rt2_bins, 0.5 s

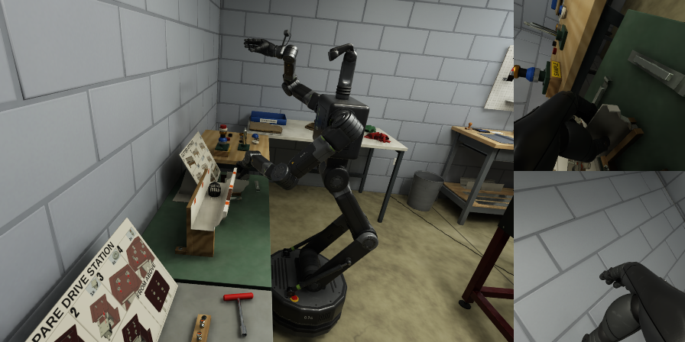R 452 -295 776, 94 30 -15, 34 -87 35, 96, tips 15 -12 123, 21 106 124, 4 106 125, -13 107 122, -28 104 102. L 453 -161 62, 47 1 -88, 1 100 1, 6, tips 15 -37 124, 24 -58 125, 6 -57 125, -10 -40 66, -21 -39 60. Base. Camera 372 1330 772, -1 -92 -40, -100 -2 9

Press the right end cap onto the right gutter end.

0 128 128 128 128 128 128 0 128 128 128 128 128 128 128 128 128 128 128 128 128 128 128 128 128 129 128 128 128 255 128 122 126 128 132 128 128 131 128 128 128 127 128 128 127 128 128 128
